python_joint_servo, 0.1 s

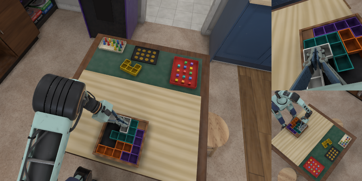R joints 1 52 22 112 -75 65 -17, 467 -58 79, 7 -70 -71, -99 -11 1, 2. Torso joints 377. Base. Camera 246 -202 896, 47 17 -87, 36 -93 1
arm.servo_j([0.011, 0.914, 0.393, 1.956, -1.311, 1.141, -0.302])
arm.gripper.move(0.002)
torso.move(0.377)
base.move(0.000, 0.000, 0.000)

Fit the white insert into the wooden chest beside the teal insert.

arm.servo_j([0.006, 0.939, 0.381, 1.946, -1.327, 1.130, -0.287])
arm.gripper.move(0.000)
